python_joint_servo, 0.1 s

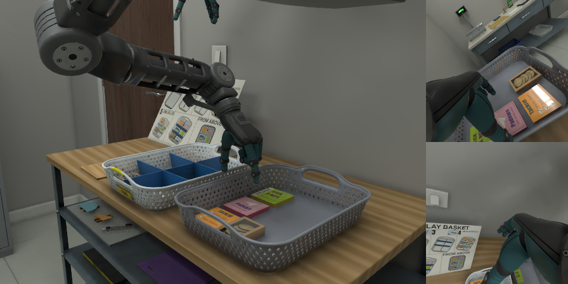R joints 122 12 -129 77 -59 104 -7, 542 -148 463, 9 2 -100, -54 -84 -6, 96, tips 15 -12 123, 21 106 124, 4 106 125, -13 107 122. L joints 46 24 -101 107 80 -80 -95, 160 30 97, 0 1 -100, 100 0 0, 59, tips 15 4 124, 15 -97 125, 6 -43 74, -10 -40 66. Torso joints 590. Base. Camera -386 589 367, 73 -64 -25, -66 -75 0
right.servo_j([2.127, 0.206, -2.245, 1.351, -1.026, 1.809, -0.128])
right.gripper.move(0.096)
right.move_thumb(0.015, -0.012, 0.123)
right.move_index(0.021, 0.106, 0.124)
right.move_middle(0.004, 0.106, 0.125)
right.move_ring(-0.013, 0.107, 0.122)
left.servo_j([0.809, 0.420, -1.759, 1.875, 1.394, -1.388, -1.657])
left.gripper.move(0.059)
left.move_thumb(0.015, 0.004, 0.124)
left.move_index(0.015, -0.097, 0.125)
left.move_middle(0.006, -0.043, 0.074)
left.move_ring(-0.010, -0.040, 0.066)
torso.move(0.590)
base.move(0.000, 0.000, 0.000)

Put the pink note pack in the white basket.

left.servo_j([0.761, 0.375, -1.789, 1.840, 1.341, -1.351, -1.624])
left.move_thumb(0.015, 0.003, 0.124)
